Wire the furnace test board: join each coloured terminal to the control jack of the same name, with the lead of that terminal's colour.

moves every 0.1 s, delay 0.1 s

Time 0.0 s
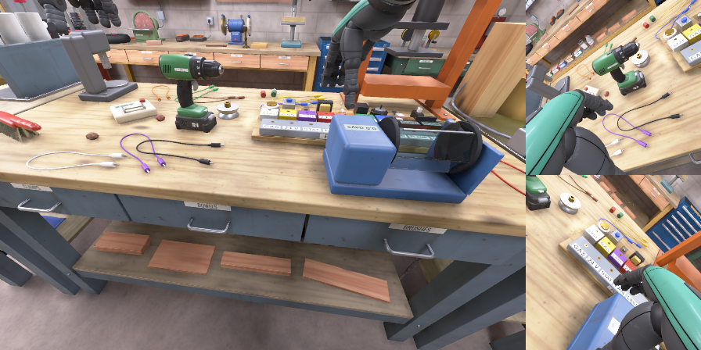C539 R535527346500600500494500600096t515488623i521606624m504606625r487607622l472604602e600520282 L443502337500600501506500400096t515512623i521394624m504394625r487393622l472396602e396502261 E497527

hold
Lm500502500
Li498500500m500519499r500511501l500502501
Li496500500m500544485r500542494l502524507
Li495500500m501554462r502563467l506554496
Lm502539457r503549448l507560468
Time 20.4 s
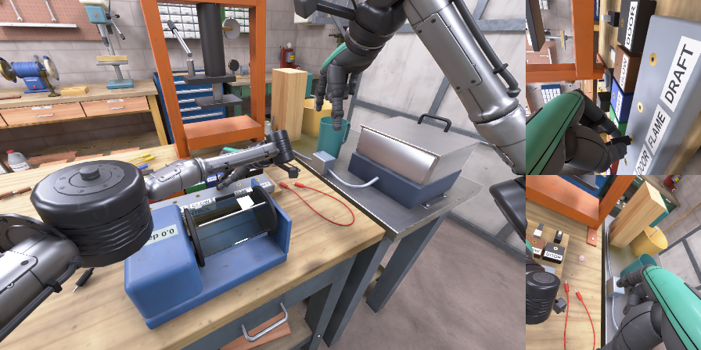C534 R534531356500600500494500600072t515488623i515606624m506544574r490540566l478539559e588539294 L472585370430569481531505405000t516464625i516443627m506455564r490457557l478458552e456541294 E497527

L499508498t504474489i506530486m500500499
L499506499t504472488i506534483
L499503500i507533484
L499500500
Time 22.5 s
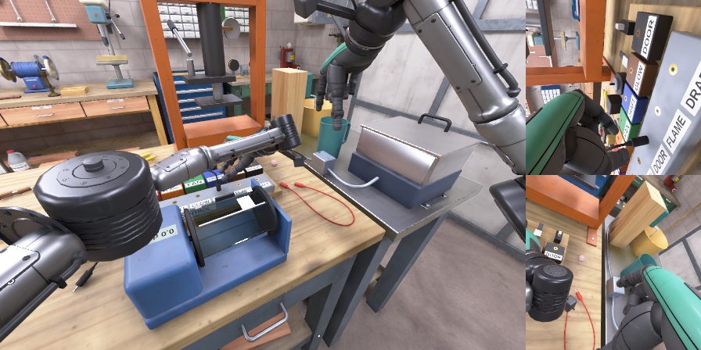C534 R534531356500600500494500600072t515488623i515606624m506544574r490540566l478539559e588539294 L475576371431570480531504405012t516473624i515435626m507456566r490458558l478460553e458537294 E497527

L478474478503505488500i500501500m500500505r501502504e435484498
L474471473502506486500e432487491
L471467470502507485500r500500502
L470465469503507484500m499500501r500500502l500500501
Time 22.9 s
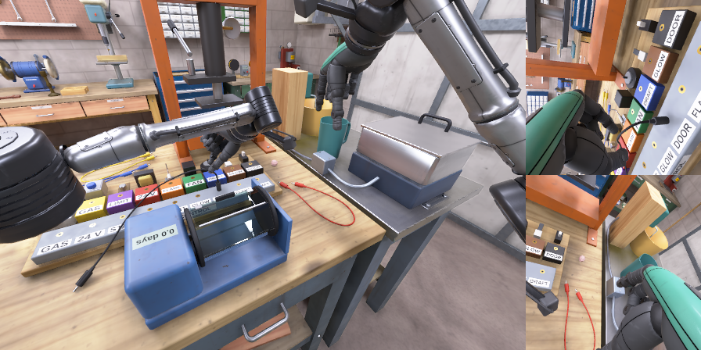C534 R534531356500600500494500600072t515488623i515606624m506544574r490540566l478539559e588539294 L466563361445583490522503403011t515472624i515435626m507456573r491461564l479461559e425529291 E497527

L469466469502507483500
L469467469501507483500m500500501r499499501
L469467470501507483500
L470467470500508484500
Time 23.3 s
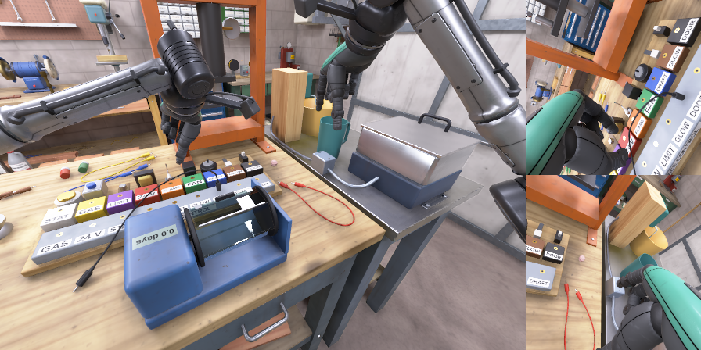C534 R534531356500600500494500600072t515488623i515606624m506544574r490540566l478539559e588539294 L454549349467594499512503401011t515472624i515435626m506457574r490460566l478461560e402529279 E497527

L470467470500508484500e461498463
L470467471499507483500
L469467471499507483500
L469468471498507483500
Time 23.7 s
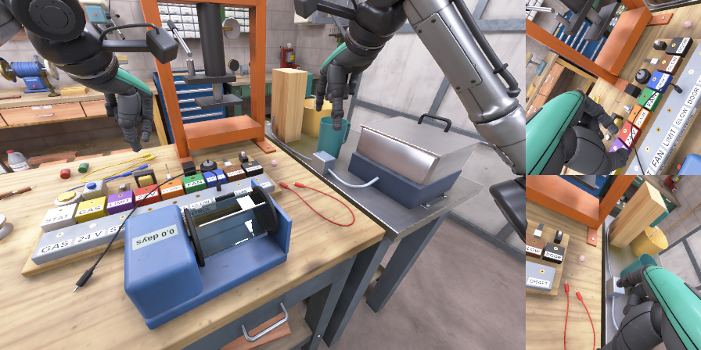C534 R534531356500600500494500600072t515488623i515606624m506544574r490540566l478539559e588539294 L442535337491600502501502400011t515472624i515435626m507457574r490460566l478461560e386529263 E497527

L470467472498507483500
L470467472498508483500
L470468472497508483500
L470468472497507483500
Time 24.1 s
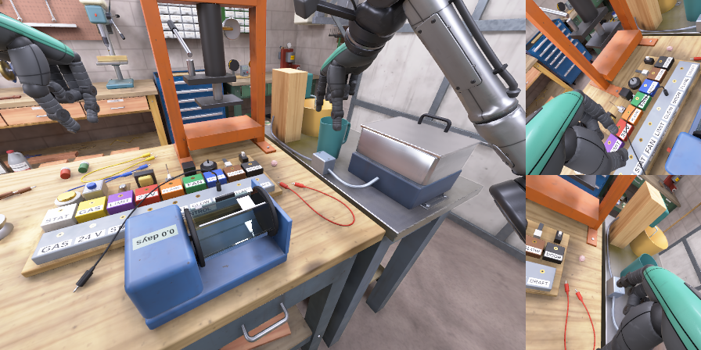C534 R534532356500600500494500600072t515488623i515606624m506544574r490540566l478539559e588539294 L430521324516599500490502401011t515472624i515435626m507457574r490460566l478461560e379530249 E497527

L470468473496507484500
L471469474496507485500
L474472476496506486500
L481479482497505489500
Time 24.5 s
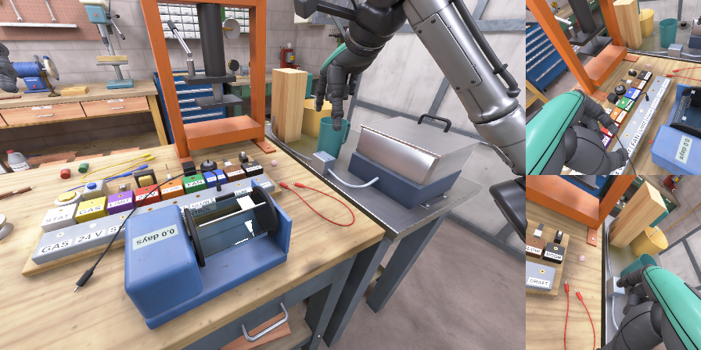C534 R534532356500600500494500600072t515488623i515606624m506544574r490540566l478539559e588539294 L418507313539592493480501402011t515472624i515435626m507457574r490460566l478461560e377530243 E497527

L487486488498504492500
L494493494
hold
hold
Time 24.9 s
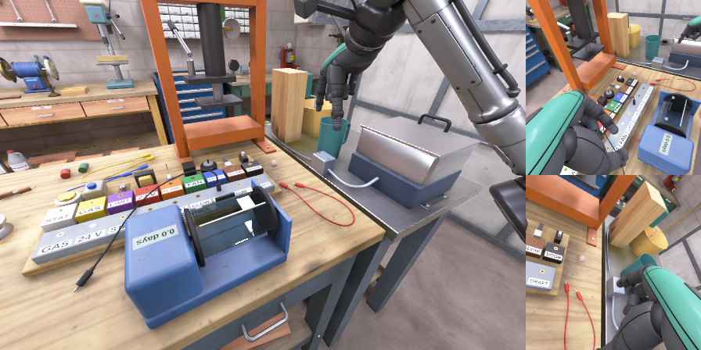C534 R534532356500600500494500600072t515488623i515606624m506544574r490540566l478539559e588539294 L414502308547588489476500403011t515472624i515435626m507457574r490460566l478461560e376529242 E497527

hold
L500500500
hold
B503499507
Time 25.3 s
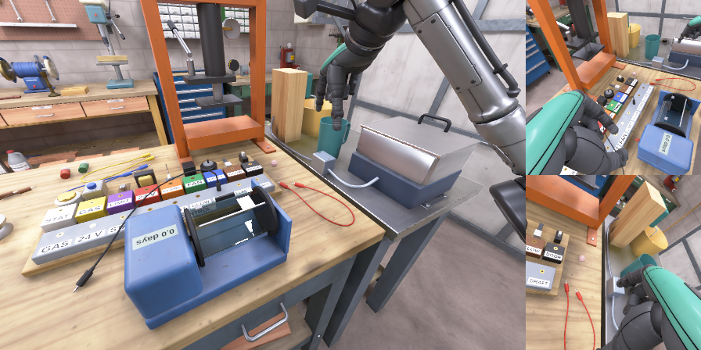C534 R534531356500600500494500600072t515488623i515606624m506544574r490540566l478539559e588539294 L414502308547588488476500403011t515472624i515435626m507457574r490460566l478461560e376529242 E497527

B508497521
B515495539
B521493553
B524492561
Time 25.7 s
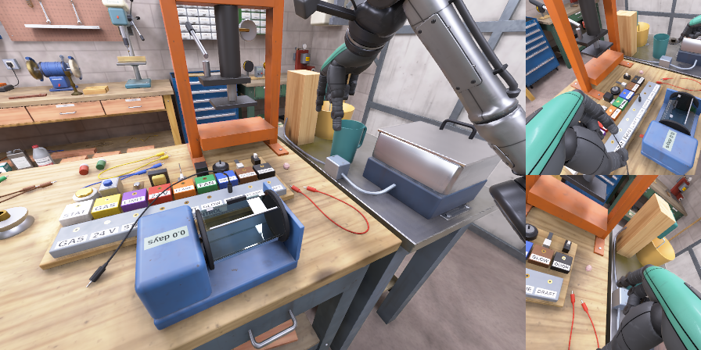C534 R534531356500600500494500600072t515488623i515606624m506544574r490540566l478539559e588539295 L414502308547588489476500403011t515472624i515435626m507457574r490460566l478461560e376529243 E497527

B524492561
B521494553
B515495539
B508497521
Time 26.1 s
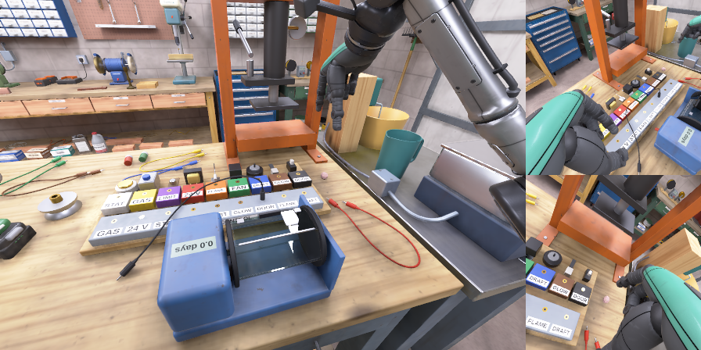C534 R534532356500600500494500600072t515488623i515606624m506544574r490540566l478539559e588539293 L414502308547588488476500403011t515472624i515435626m507457574r490460566l478461560e376529242 E497527

hold
hold
hold
hold
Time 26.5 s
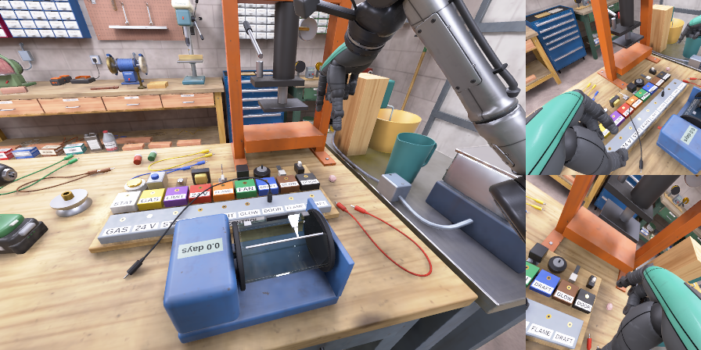C534 R534531356500600500494500600072t515488623i515606624m506544574r490540566l478539559e588539294 L414502308547588489476500403011t515472624i515435626m507457574r490460566l478461560e376529243 E497527

hold
R496495491500499498500t500503501i500497501e504493498
R492490478500497496500t500509502i500492502e506484497
R487484465500495493500t500511501i500489501e506475496
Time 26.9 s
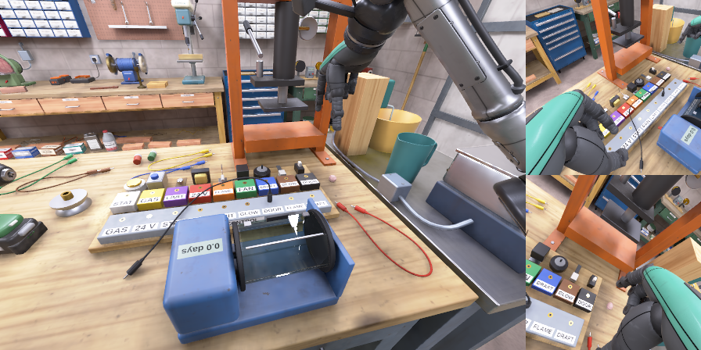C534 R533530351503600500492500600066t515491624i515602625m506544574r490540566l478539559e589536293 L414502308547588488476500403011t515472624i515435626m507457574r490460566l478461560e376529242 E497527

R483482458499494492500t500511500i500487500e505468495
R478483455497494492500t500510500i500489500e500462495
R475486455496494492500t500511500i500488500e496460495
R472488455496493492500t500512500i500487500e491461494
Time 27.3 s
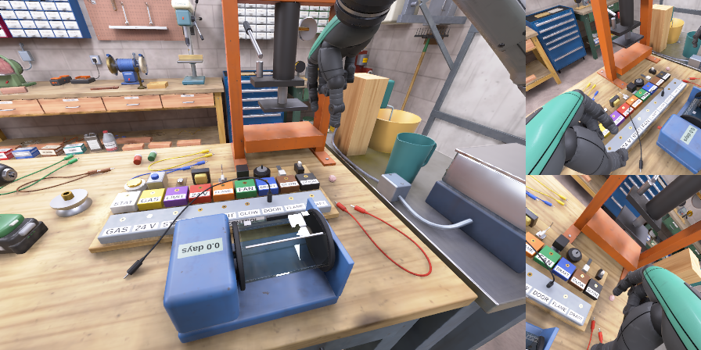C534 R524523333515599498483504598044t515506625i515585626m506543574r490540566l478539559e590521291 L414502308547588488476500403011t515472624i515435626m507457574r490460566l478461560e376529242 E497527

R470490456495493493500t500511500i500488500e487460493
R467493457494494494500t500510500i500488500e484461492
R464495459493494495500t500509500i500488500e479461491
R461498462493494497500t500509500i500495500e476464490
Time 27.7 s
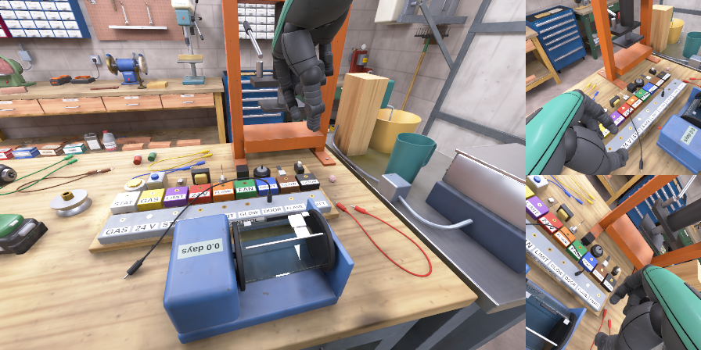C534 R511520314526596493475514596022t515519625i515569626m506543574r490540566l478539559e583504288 L414502308547588488476500403011t515472624i515435626m507457574r490460566l478461560e376529242 E497527

R458499467493494498500i500498500e473465488
R454500476493493499500t500506498i500491498m500500499r500500499e468467487
R450499485493493501500t500502500i500497500m500500501r500501500e463472488
R449499497495494502500t500502500i500498500m500500501e459484495
